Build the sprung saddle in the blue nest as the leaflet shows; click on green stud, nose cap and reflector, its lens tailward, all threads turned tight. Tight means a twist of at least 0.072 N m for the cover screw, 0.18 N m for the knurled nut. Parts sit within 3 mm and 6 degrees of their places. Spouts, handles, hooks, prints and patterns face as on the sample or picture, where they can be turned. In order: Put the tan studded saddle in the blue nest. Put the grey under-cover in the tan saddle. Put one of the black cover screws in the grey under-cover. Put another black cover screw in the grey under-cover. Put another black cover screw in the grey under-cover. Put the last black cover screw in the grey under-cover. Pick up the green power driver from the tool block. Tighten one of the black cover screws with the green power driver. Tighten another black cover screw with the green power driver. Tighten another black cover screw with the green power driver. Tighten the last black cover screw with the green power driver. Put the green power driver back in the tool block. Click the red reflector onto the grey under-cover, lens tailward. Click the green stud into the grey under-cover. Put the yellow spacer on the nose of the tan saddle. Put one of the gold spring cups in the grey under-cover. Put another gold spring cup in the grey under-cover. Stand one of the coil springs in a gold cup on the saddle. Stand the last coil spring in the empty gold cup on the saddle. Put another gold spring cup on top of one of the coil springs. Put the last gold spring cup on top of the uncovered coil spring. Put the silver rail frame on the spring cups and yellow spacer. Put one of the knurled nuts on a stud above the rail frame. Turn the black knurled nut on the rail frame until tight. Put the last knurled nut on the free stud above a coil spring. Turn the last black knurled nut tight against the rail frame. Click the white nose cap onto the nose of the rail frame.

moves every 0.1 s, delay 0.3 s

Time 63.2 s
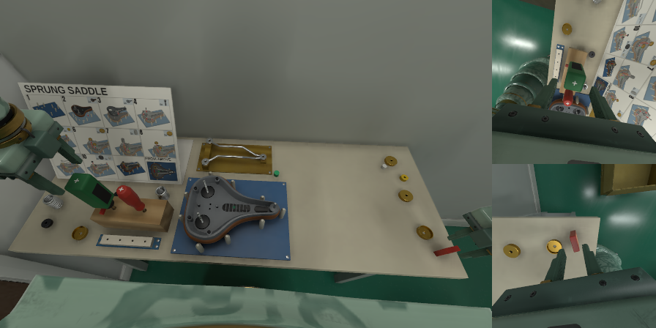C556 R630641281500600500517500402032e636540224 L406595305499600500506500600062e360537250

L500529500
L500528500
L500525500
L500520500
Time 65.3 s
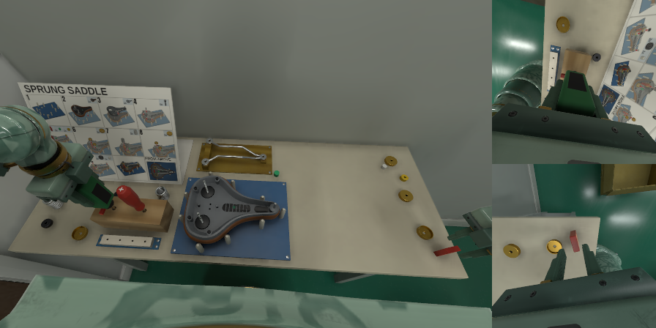C556 R630641280500600500517500402032e636540224 L406616305499600500509500600042e361542253

L499444499
L499444499
L501444500
L506446499
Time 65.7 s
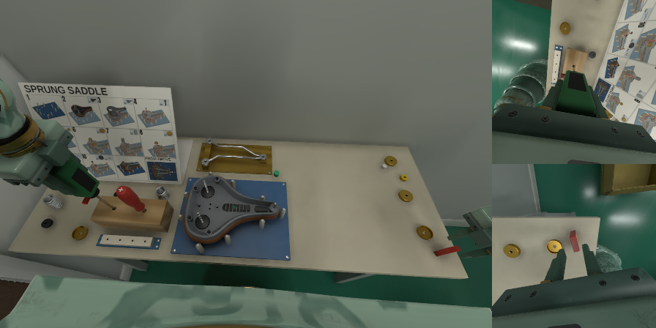C556 R630641280500600500517500402032e636540224 L406598306499600500509500600042e360537250

L513449497
L528463495500500501500
L544479492e512495540
L552495491e515494541
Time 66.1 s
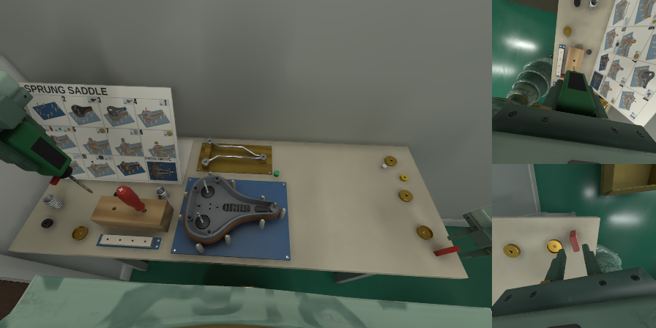C556 R630641280500600500517500402032e636540224 L407574305500600500509500600042e361535252

L553507490e519495541
L552515489499500500500e523502544
L550518488e528504544
L550520488
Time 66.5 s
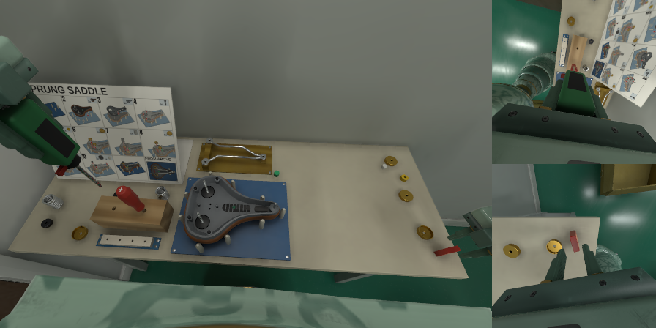C556 R630641280500600500517500402032e636540224 L423564303498600501509499600042e365533267

L550522488
L549523488
L549524487
L549524486e550518535
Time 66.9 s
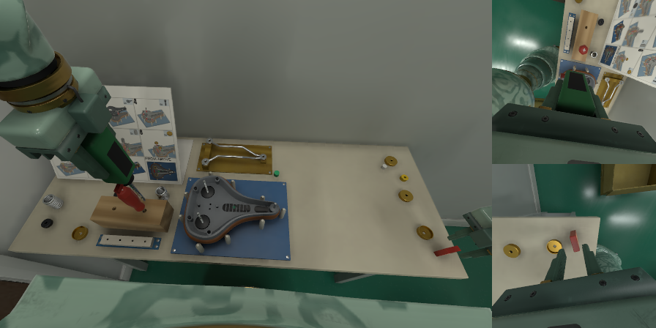C556 R630641280500600500517500402032e636540224 L445572298497600500509500600042e377535286

L549523486e553520530
L548523486e554519524
L547523486500500500500e554518519
L539519488
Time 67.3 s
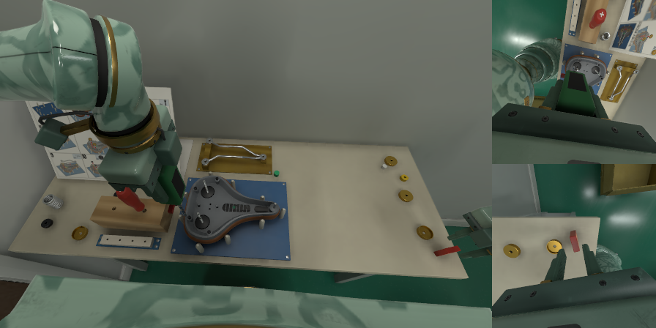C556 R630641280500600500517500402032e636540224 L466582293498600501509500600042e397540303

L531514490
L520509493
L512505496
L507503497
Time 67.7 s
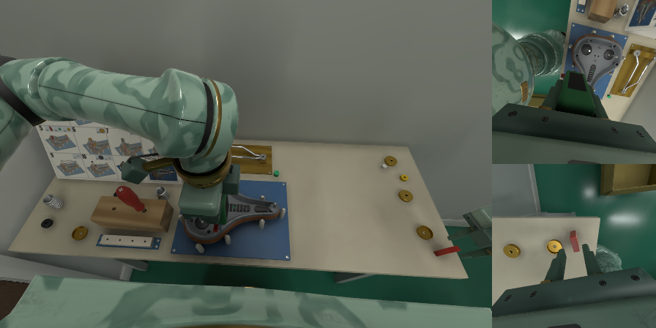C556 R630641280500600500517500402032e636540224 L485593288497600501509499600042e419547311

L505502498
L503500499
hold
hold
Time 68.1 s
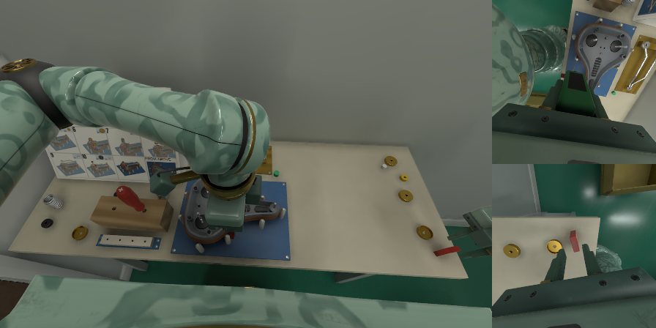C556 R630641280500600500517500402032e636540224 L491596286497600501509499600042e426550312

hold
hold
L493498501
L484497502
L473496504e469502494
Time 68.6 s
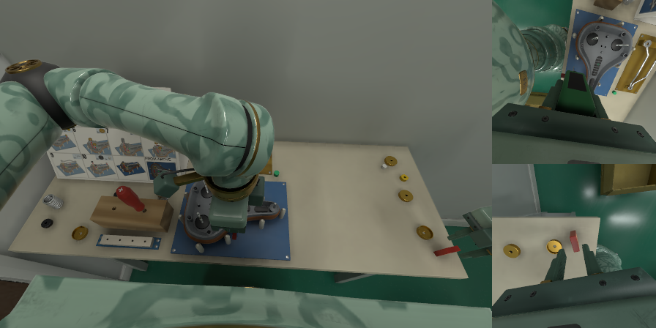C556 R630641280500600500517500402032e636540224 L492596286498600501509499600042e427550312

L466495506
L469496505
L477497503
L485497502
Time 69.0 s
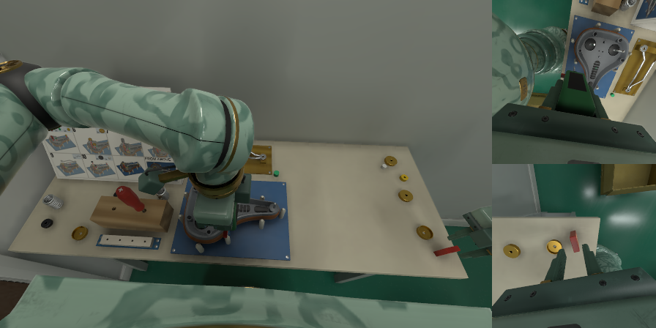C556 R630641280500600500517500402032e636540224 L485595287498600501509499600042e419550311

L491498502
L494498501
hold
L499499500
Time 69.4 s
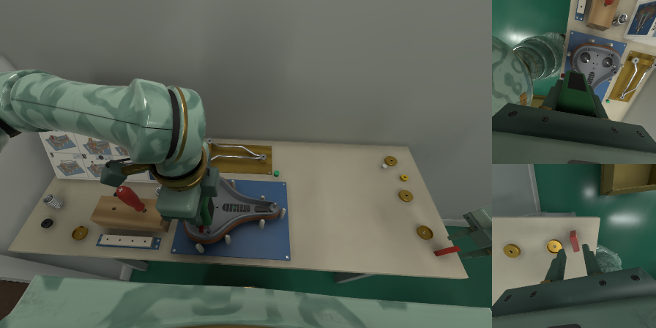C556 R630641280500600500517500402032e636540224 L475594289498600501509500600042e407549307

hold
hold
hold
hold
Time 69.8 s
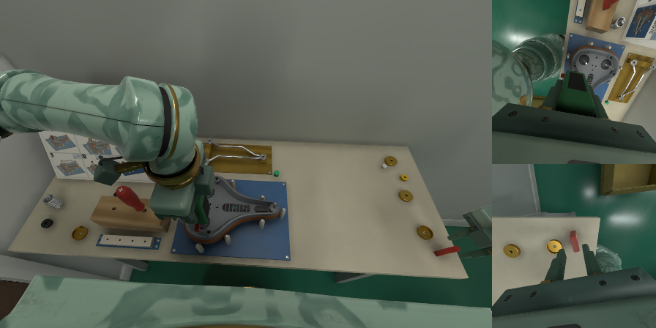C556 R630641280500600500517500402032e636540224 L473594289497600501509500600042e405549306

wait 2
L501503501
L503507502
L502508502
L501506501
L500504499
L500503499
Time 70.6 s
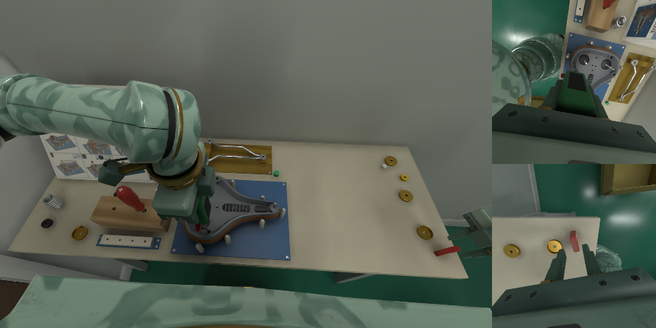C556 R630641280500600500517500402032e636540224 L474596290497600500509500600042e406551306

L500503500
L500503500
L500504500e499508498
L499505500
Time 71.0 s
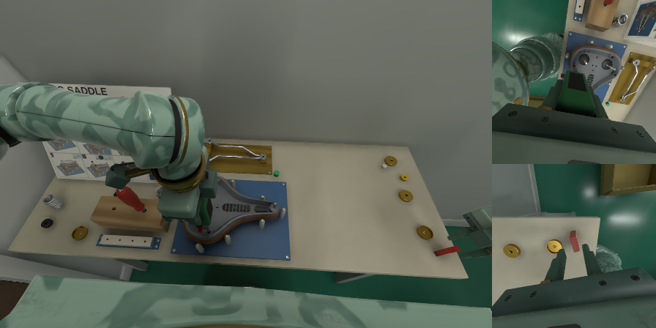C556 R630641280500600500517500402032e636540224 L474599290497600501509500600042e406553306

hold
L499506500
hold
hold
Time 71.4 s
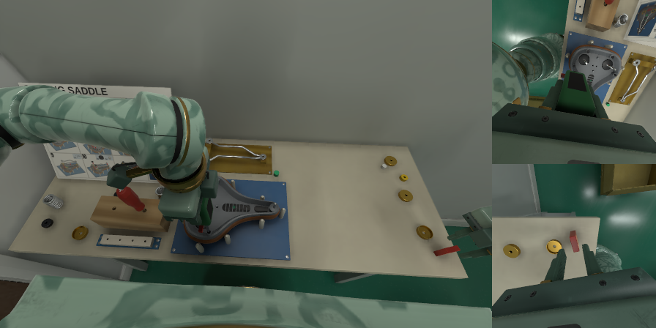C556 R630641281500600500517500402032e636540225 L474599290497600501509500600042e406554306

L500506500
hold
L499507500
hold
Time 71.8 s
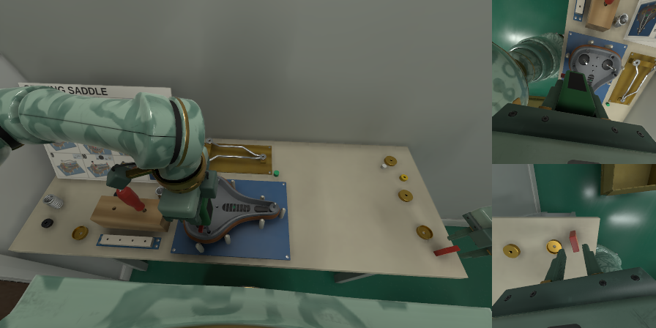C556 R630641281500600500518500402032e636540225 L474599290497600501509500600042e406554306

hold
hold
L500507500
hold
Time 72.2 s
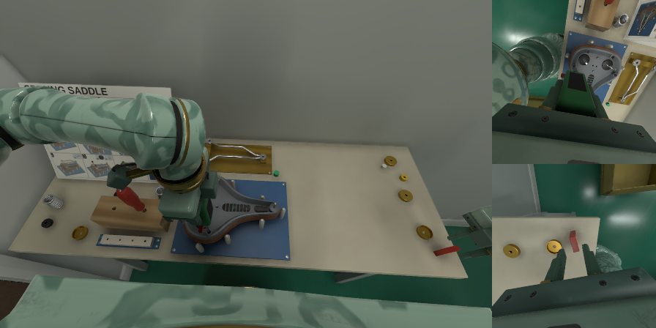C556 R630641281500600500517500402032e636540225 L474599290497600501509499600042e406554306

L499507500
L499507501500500499500
hold
L500507500
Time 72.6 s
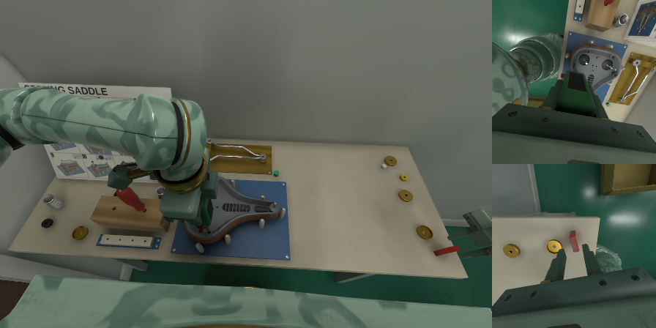C556 R630641281500600500517500402032e636540225 L474599290497600501509499600042e406554306

L500507500
hold
hold
hold
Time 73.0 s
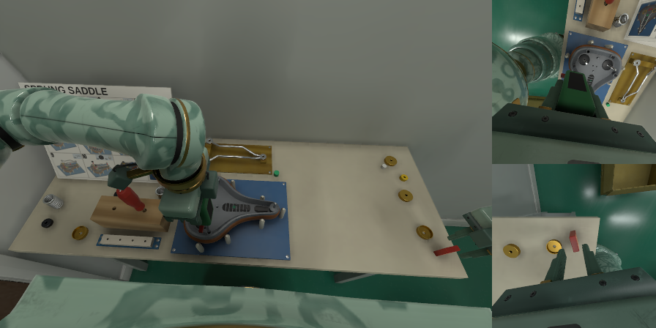C556 R630641281500600500517500402032e636540225 L474599290497600501509500600042e406555306

hold
hold
hold
hold
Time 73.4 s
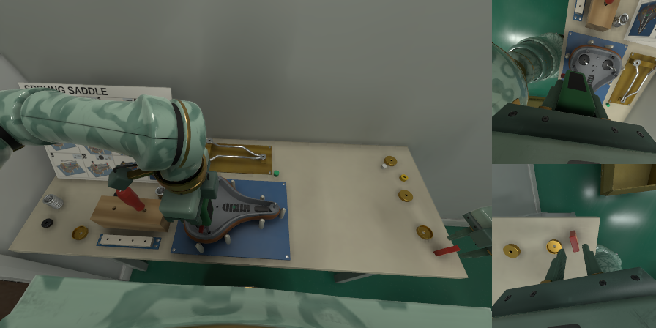C556 R630641281500600500517500402032e636540225 L474600290497600501509500600042e406555305

hold
hold
hold
hold
